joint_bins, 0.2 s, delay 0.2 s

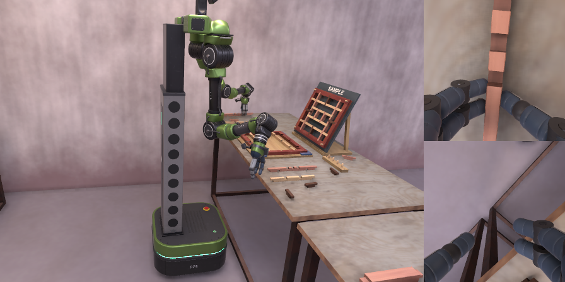R joints 59 -4 120 -39 -100 -119, 205 -561 74, 0 0 -100, 68 73 0, 39, tips 0 -29 145, 12 27 147, -12 27 147. L joints 37 35 58 -33 -69 -122, 552 649 22, 1 0 -100, 1 100 0, 9, tips 0 12 145, 12 -14 146, -12 -13 146. Torso joints 625. Base. Camera -296 -1723 677, 23 91 -34, 97 -22 5

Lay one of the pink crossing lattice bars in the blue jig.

128 128 128 128 128 128 79 128 128 128 128 128 128 128 128 128 110 112 159 121 102 137 0 128 128 128 128 128 128 128 128 128 128 128 128 128
